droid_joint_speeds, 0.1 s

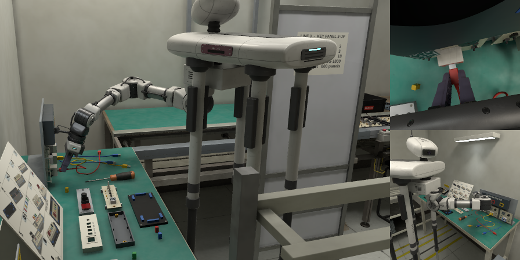R joints -5 95 -100 109 71 -65 59, 531 485 62, 20 36 -91, 87 -48 0, 14. Torso joints 626. Base. Camera -837 1259 677, 63 -72 -28, -75 -66 3

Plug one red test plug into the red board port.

[-0.04, -0.01, 0.00, -0.07, 0.02, 0.00, -0.04, 1.00, 0.000, 0.000, 0.000, 0.00]
